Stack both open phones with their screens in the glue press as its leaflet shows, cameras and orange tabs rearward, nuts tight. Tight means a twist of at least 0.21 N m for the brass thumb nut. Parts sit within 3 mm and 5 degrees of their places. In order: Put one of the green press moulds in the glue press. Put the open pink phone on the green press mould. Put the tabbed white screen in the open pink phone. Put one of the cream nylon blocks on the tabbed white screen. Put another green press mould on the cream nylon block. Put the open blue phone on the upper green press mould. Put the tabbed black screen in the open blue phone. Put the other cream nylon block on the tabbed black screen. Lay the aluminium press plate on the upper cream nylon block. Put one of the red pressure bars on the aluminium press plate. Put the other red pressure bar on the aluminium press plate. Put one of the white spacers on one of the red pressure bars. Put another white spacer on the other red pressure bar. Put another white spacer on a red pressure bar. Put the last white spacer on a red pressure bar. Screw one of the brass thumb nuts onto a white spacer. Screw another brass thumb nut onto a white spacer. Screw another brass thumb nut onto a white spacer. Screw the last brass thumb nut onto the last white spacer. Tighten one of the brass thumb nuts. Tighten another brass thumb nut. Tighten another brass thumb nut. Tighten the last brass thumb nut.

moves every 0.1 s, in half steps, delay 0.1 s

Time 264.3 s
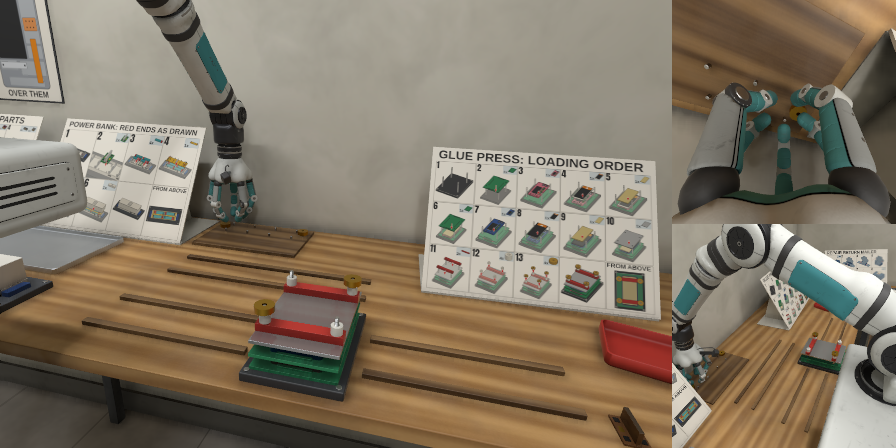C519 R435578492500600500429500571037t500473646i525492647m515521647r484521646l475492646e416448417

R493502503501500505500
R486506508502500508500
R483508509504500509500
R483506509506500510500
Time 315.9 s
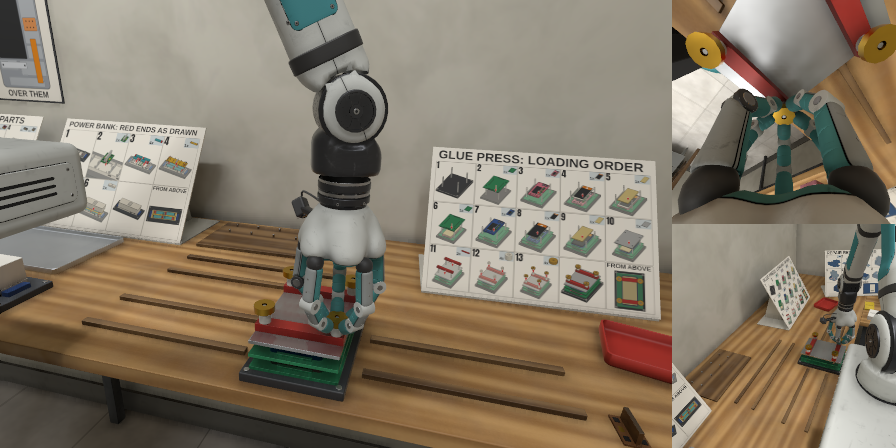C519 R503567358500600500590500457021t500482645i517494645m512515645r489515645l483493645e449418349

R498496499498600499500
R498498499501600498500
R499498497501600498500
R499496497500600500500
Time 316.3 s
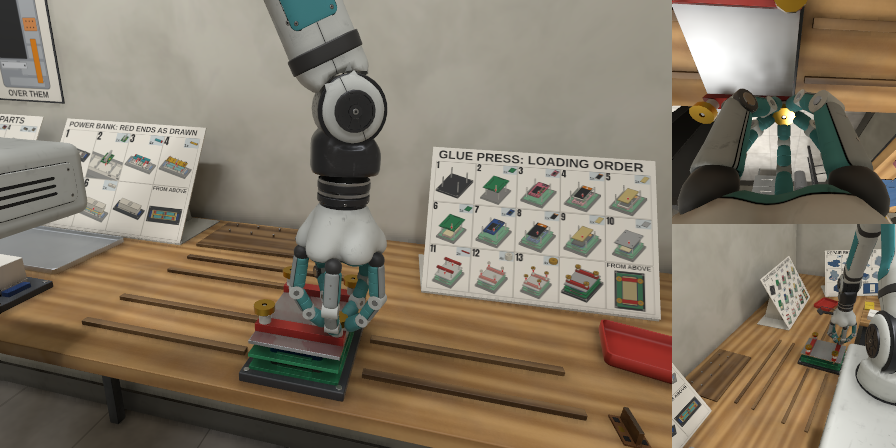C519 R503567358500600500535500406021t500482645i517494645m511515645r489515645l483493645e449418349

R498496499500600500500
R498498499500602500500
R498498499500602500500
R498496499500600500500t500509495i487504493m490491493r507489493l512505493
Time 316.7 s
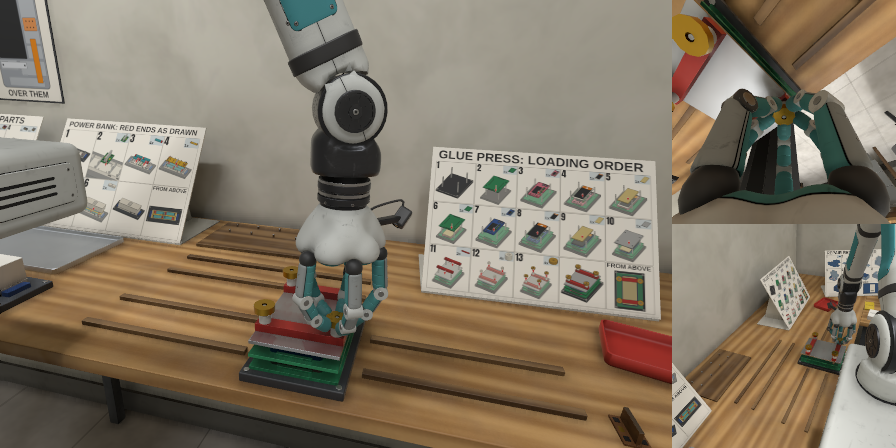C519 R503567358500600500459500409021t500482645i517494645m511515645r489515645l483493645e449418349

R498496499500600500500t500501499i498501499m498498499r501498499l502501499
R498498499500594500500t500499500i501500500m501500500r500501500l499500500
R498498499500558500500
Rt500499500i501500500m500501500r500500499
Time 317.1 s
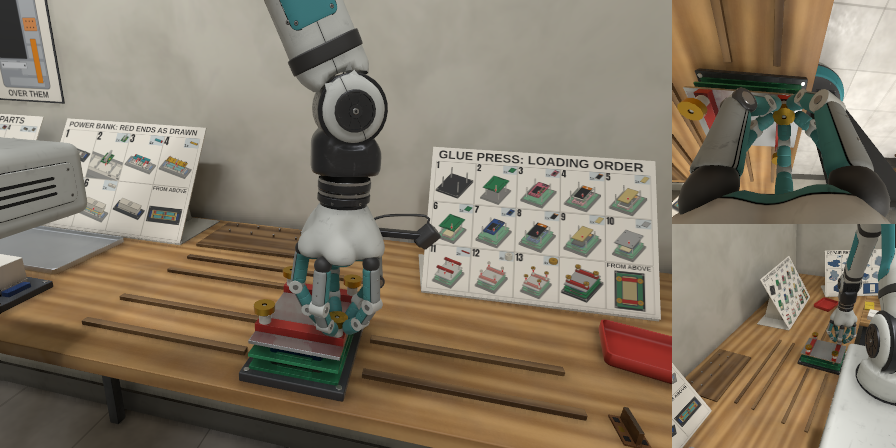C519 R503567358500600500410500457024t500480646i519494646m513516646r489517646l481493646e449418349

Rr499500500l500499500
Rt500498499i502499499m500503499r498501499l498499499
Rt500498499
Ri502499500
Rt500498501i502499501m501501501r499501501l499500501
R498498499500494500500t500498501i503500501m501501501l498500501
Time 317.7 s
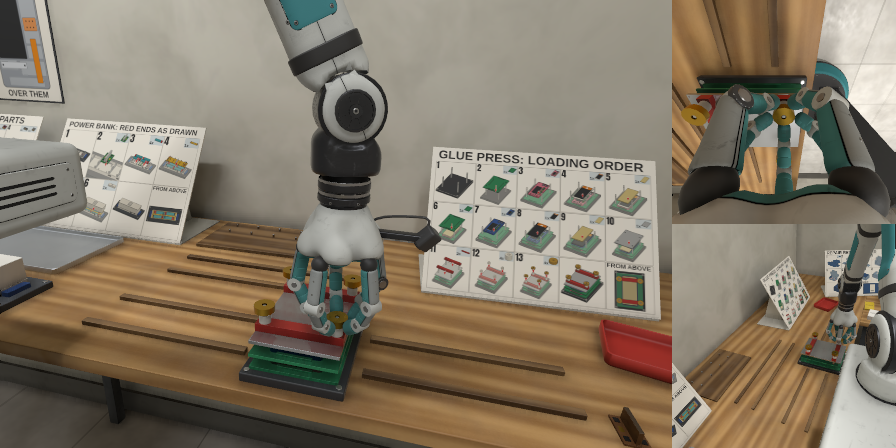C519 R503567358500600500408500460029t500478645i520493645m513518645r487518645l479492645e449418349

R498498499500458500500t500498501m501502501r499501501l498500501
R497498501500418500500i502500501r499501501l498500501
R499498502500402500500t500499501
R500498500500400500500
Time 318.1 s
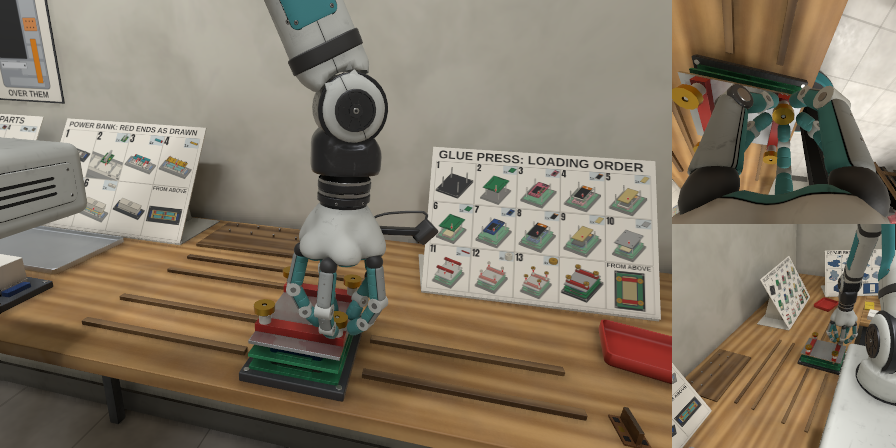C519 R503567358500600500426500433032t500476646i523493646m514520646r486519646l477492646e449418349

R498500499500400500500
R498500499500400500500
R498498499500400500500
R498498499500400500500
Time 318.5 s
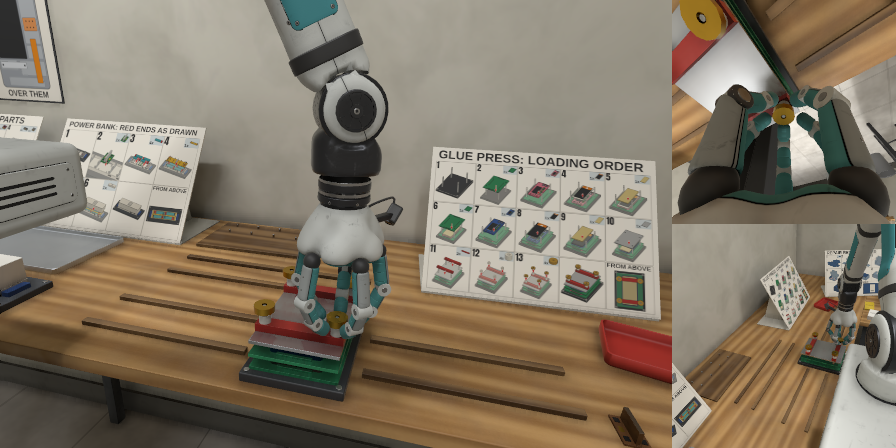C519 R503567358500600500494500400033t500475647i524493647m515520646r486520646l476492646e449418349

R497498501500400500500
R497498501500400500500
R500498500500400500500
R500500500500400500500
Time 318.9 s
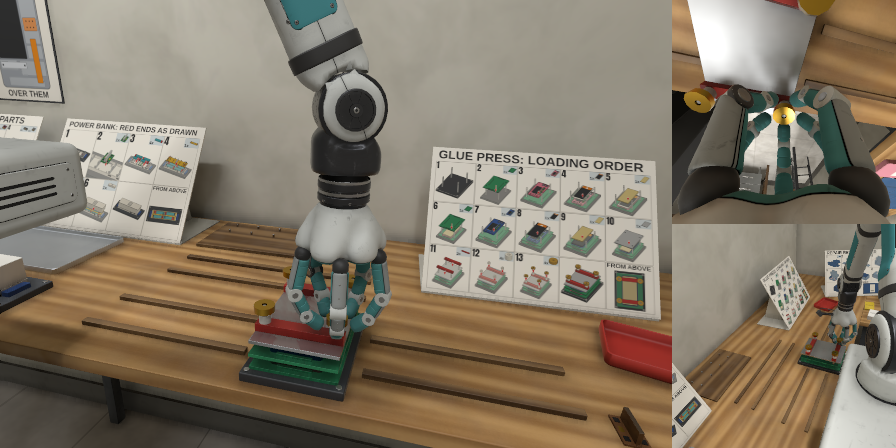C519 R503567358500600500566500425033t500475647i524493647m515520646r486520646l476492646e449418349

R498500499500400500500
R498498499500400500500
R498498499500400500500
R498498499500400500500
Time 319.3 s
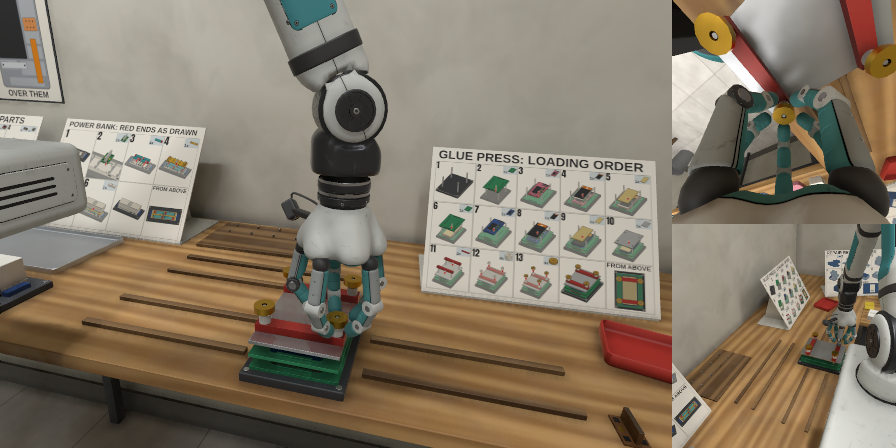C519 R503567358500600500600500492033t500475647i524493647m515520646r486520646l476492646e449418349

R498498499500400500500
R499498502500400500500
R499500502500400500500
R498500499500400500500
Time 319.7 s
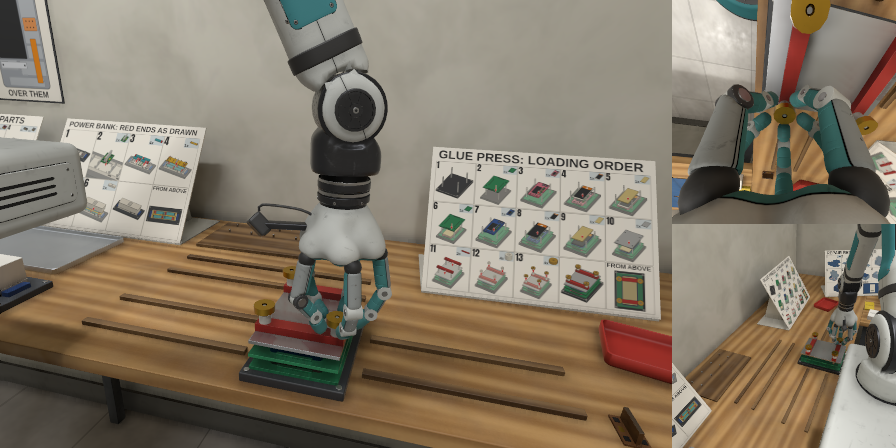C519 R503566358500600500577500564033t500475647i524493647m515520646r486520646l476492646e449418349

R498498499500400500500
R498498499500400500500
R499498502500400500500
R497498501500400500500
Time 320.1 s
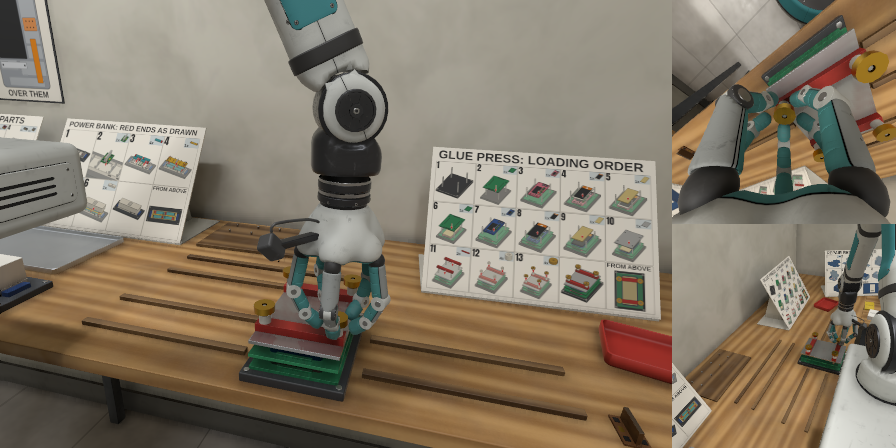C519 R503567358500600500511500599033t500475647i524493647m515520646r486520646l476492646e449418349

R498498499500400500500
R498500499500400500500
R498500499500400500500
R500498500501400498500t500504500i497501500m499498500r502498500l502501500
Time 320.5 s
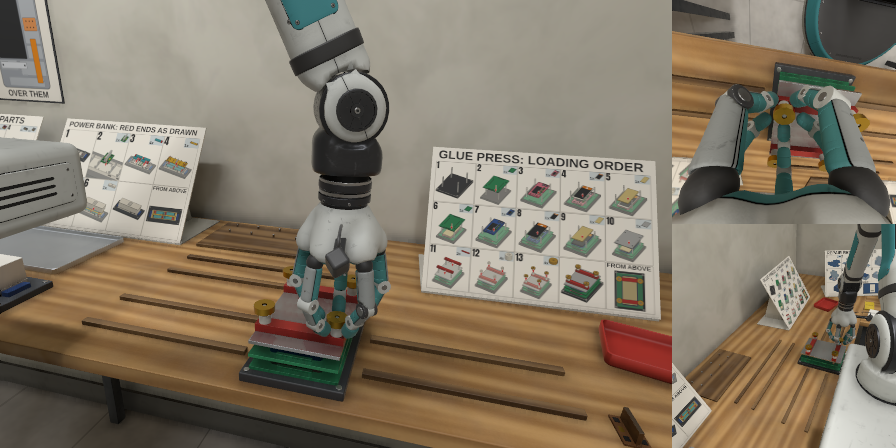C519 R503567358499600500438500579033t500475647i524493647m515520646r486520646l476492646e449418349

R500498500501400498500t500506500i495501500m498497500r503496500l504501500
R497498501500410500500i495501500
R497498501500448500500t500504500i495501500m497497500r503496500l504501500
R498498499500484500500t500501500m497497500l504502500
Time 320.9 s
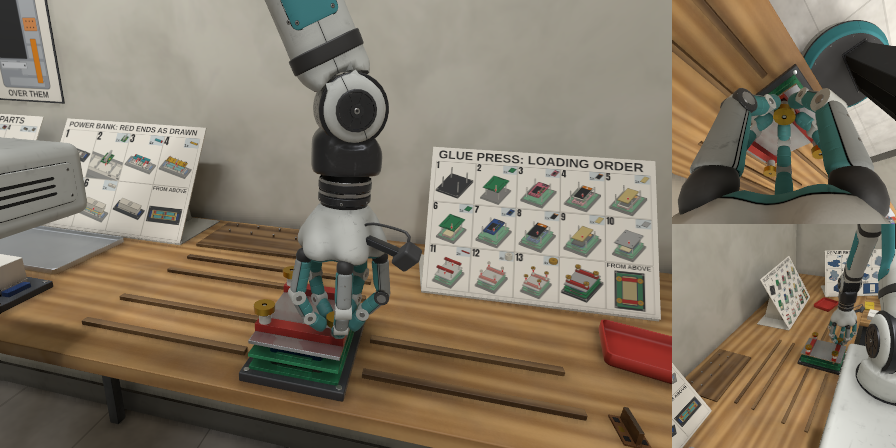C519 R503567358500600500401500516026t500480647i520493647m513518646r488517647l479493646e449418349

Rt500502499i497501499m500499500r501499499l501501500
Rt500508496i489504494m495493495r507491494l509503495
R498500499500510500500t500512493i484505490m492488492r511487490l514505491
R498500499500546500500l514505492
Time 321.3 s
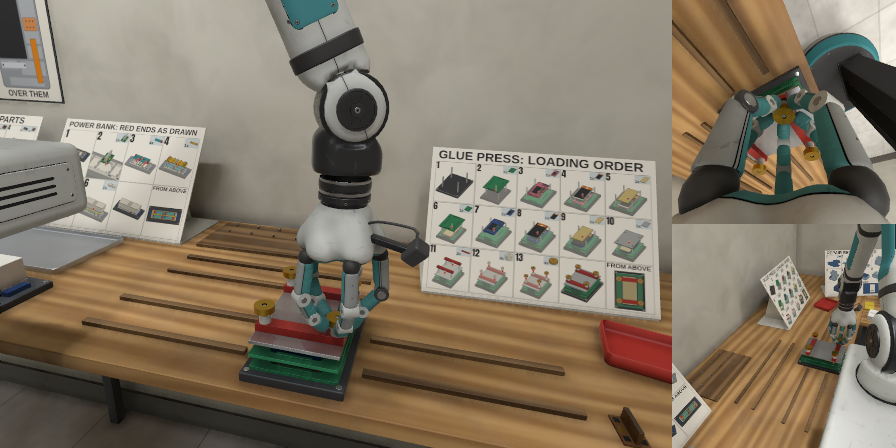C519 R503566358500600500400500509023t500481647i519494647m512516646r488516647l481494647e449418349

R497498501498584499500t500512493i483505490m491488492r511486490l515504491
R497498501498598499500m490489492r510485490l516503491
R498498499500600500500t500514493i480506488m488487490r511483489l518503490
R498498499500600500500t500515491i478507486m486486488r512481487l520504488
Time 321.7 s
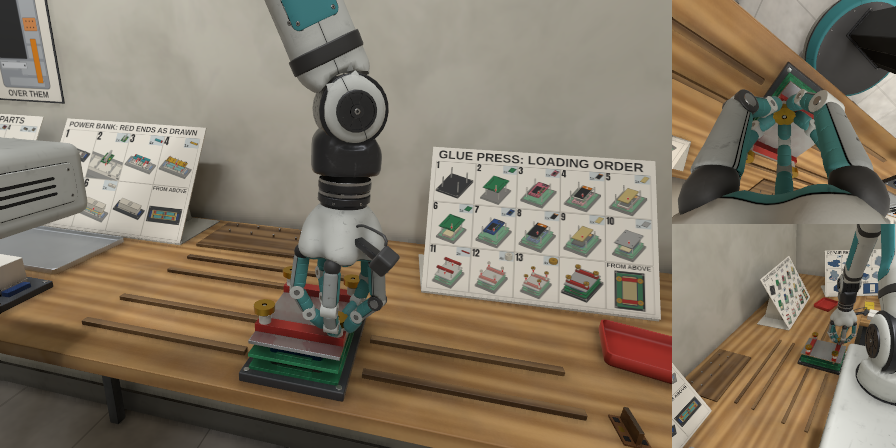C519 R503567358500600499419500558021t500482646i518494646m512515645r489516646l482495645e449418349

R498498499500600500500t500516491i477508485m486485487r513481486l521504487
R498498499501602498500m486485488
R500498500500602500500
R500498500500600500500i477506486l521503487
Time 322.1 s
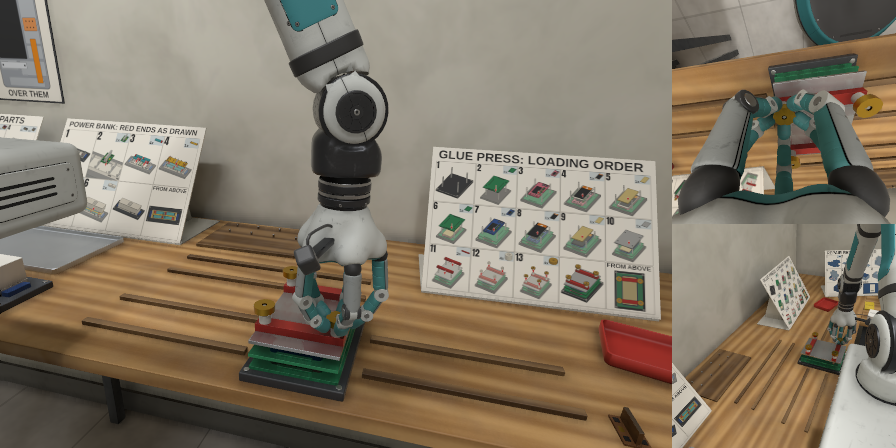C519 R503567358500600500483500599020t500483646i518495646m512515645r489515646l482495645e449418349

R500498500500600500500
R500498500500600500500
R500498500500600500500m485486489
R500498500500600500500
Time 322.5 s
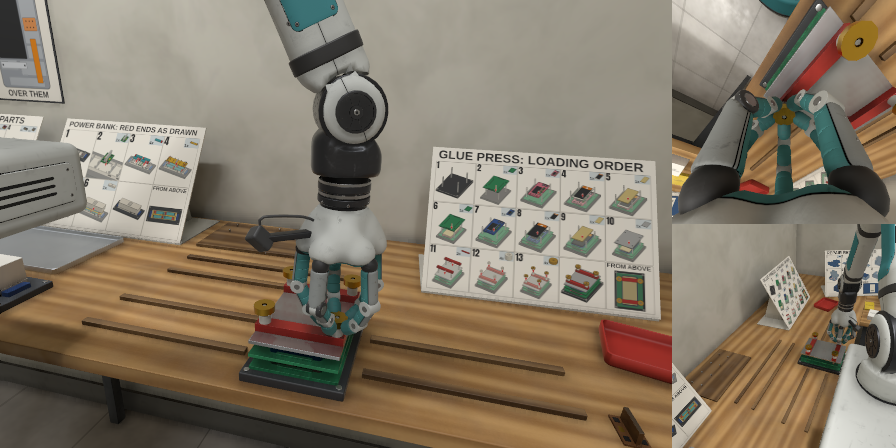C519 R503567358500600500556500583020t500483646i518495646m512514645r489515646l482494645e449418349

R500498500500600500500
R500498500498600499500
R500498500498602499500
R500498500501602498500
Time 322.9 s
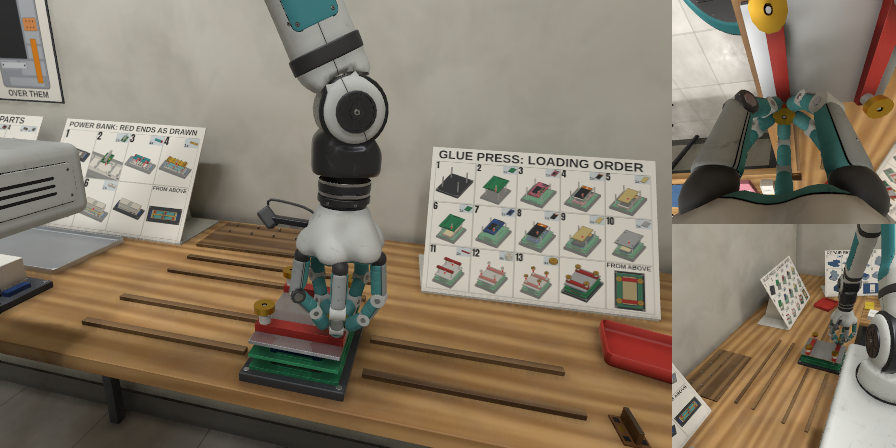C519 R503567358499600500598501520020t500483646i518495646m512515645r489515646l482494645e449418349

R500498500501600498500
R501498498500600500500
R501498498500600500500
R500498500500600500500
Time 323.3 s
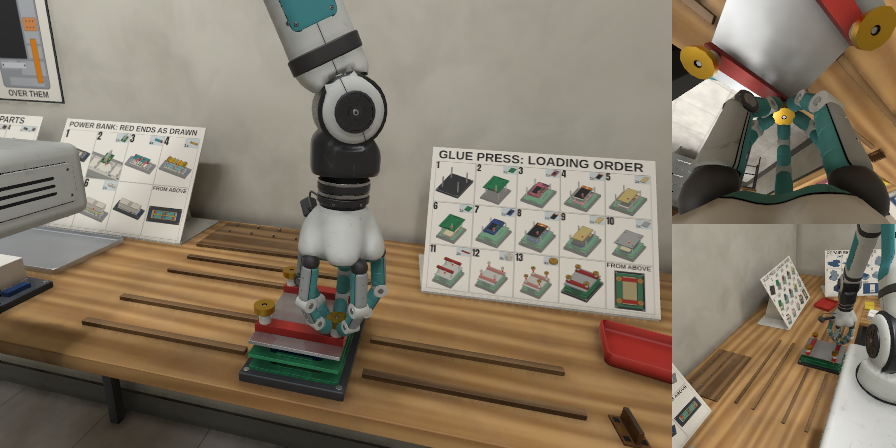C519 R503567358500600500584500446020t500482646i518495646m511514645r489515646l482494645e449418349

R498498499500600500500m485487489
R498498499500600500500
R498498499498602499500
R498498499498602499500
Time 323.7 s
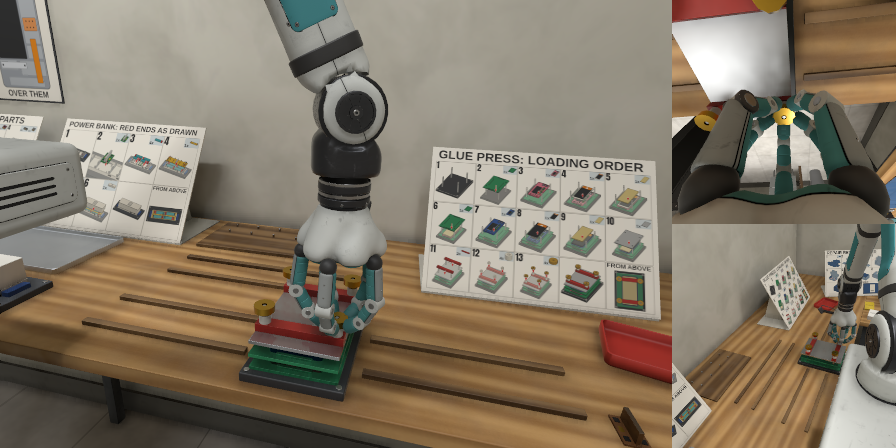C519 R503567358500600500523500403020t500482646i518495646m511515645r489515646l482494645e449418349

R498498499500600500500
R498498499500600500500
R498498499500600500500t500508496i488503494m492493495r507490494l511502495
R498498499500600500500t500501500i499500500m500499500r500499500l501500500
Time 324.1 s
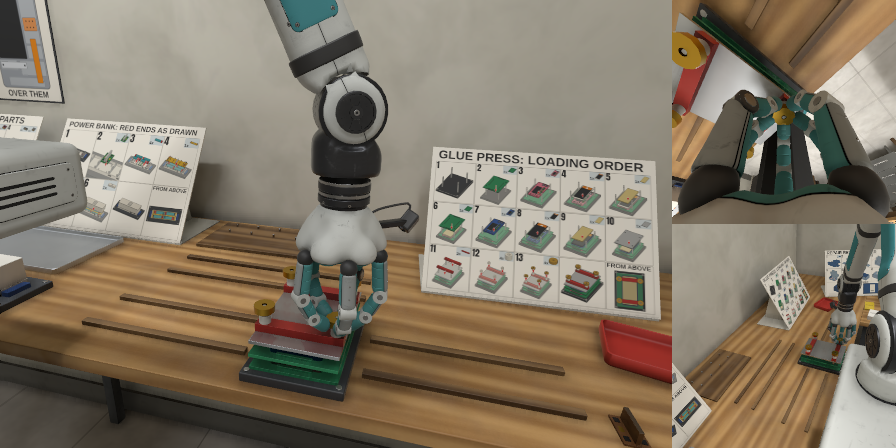C519 R503567358500600500448500415020t500483646i518495646m511515645r489515646l482494645e449418349

R498498499500588500500t500499500i501500500m500501500r500501500l499500500
R498498499500550500500m500501500
Rt500500499i501500499r499500499l500499499
Rt500499499m499501499l500499499
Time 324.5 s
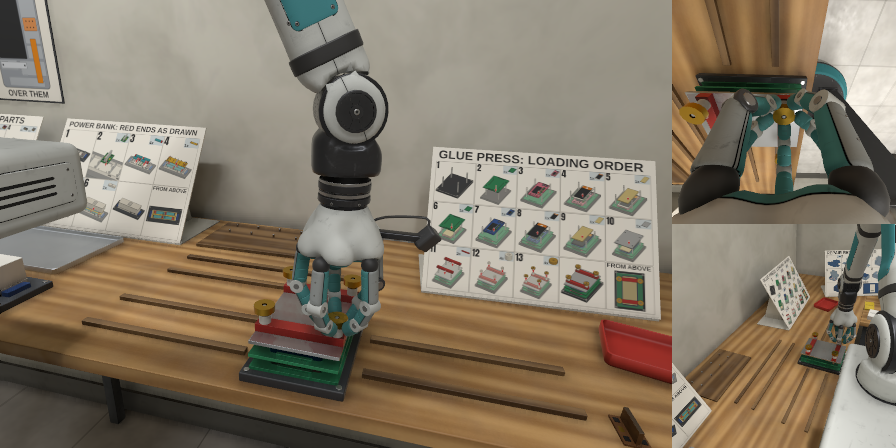C519 R503567358500600500409500459024t500480647i519494647m513516646r488517646l480494646e449418349

Rt500497499i504499500m501504499r497502499l497498499
Rt500496499i503499500
Rt500498500l498499500
Rt500498501i502499500m501501501r499501501l499500501
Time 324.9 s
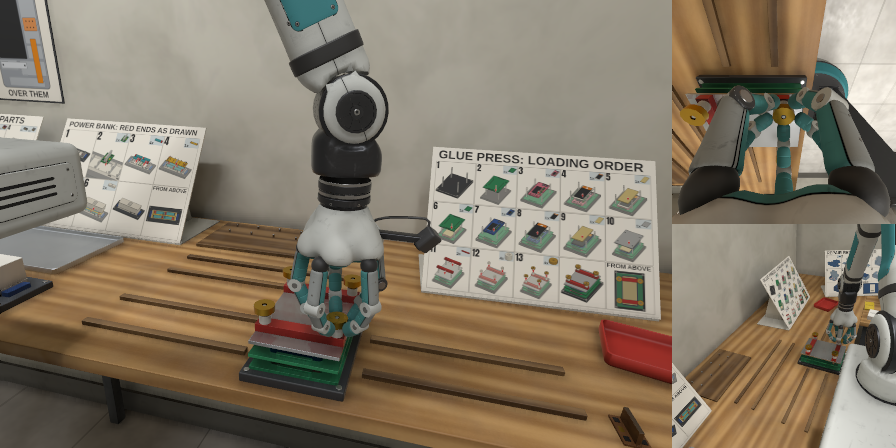C519 R503567358500600500409500459029t500477646i522493646m513518645r486518645l478492645e449418349

Rr500501501
R497494501r500501501
R497476501500498500500t500499500m500500501l500500501
R498462503500486500500
R495470509500454500500
